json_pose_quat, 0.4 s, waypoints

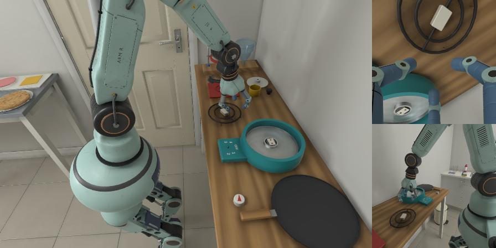R 400 169 110, 24 13 -96, 88 40 28, 55, tips 0 -36 147, 31 18 147, -31 18 147. Base. Camera 207 -500 625, -2 74 -67, 100 -4 -8
{"arm": {"position": [0.400, 0.169, 0.110], "rotation": [0.067, 0.535, 0.833, 0.122], "gripper": 0.055, "thumb": [0.000, -0.036, 0.147], "index": [0.031, 0.018, 0.147], "middle": [-0.031, 0.018, 0.147]}, "base": [0.000, 0.000, 0.000]}

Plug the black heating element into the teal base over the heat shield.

{"arm": {"position": [0.363, 0.229, 0.099], "rotation": [0.068, 0.536, 0.831, 0.132], "gripper": 0.056}}
